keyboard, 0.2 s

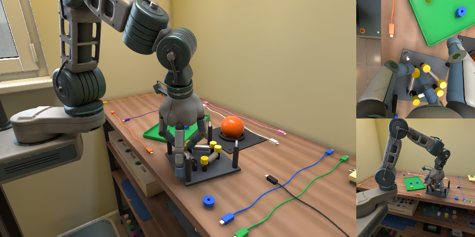R 5 288 514, 3 97 24, 99 0 -12, 14, tips 0 -16 156, 98 0 156, 0 17 156, -103 0 153. Base. Camera 345, -1 38 92, 100 3 0

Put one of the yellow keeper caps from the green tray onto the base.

> w2 x14
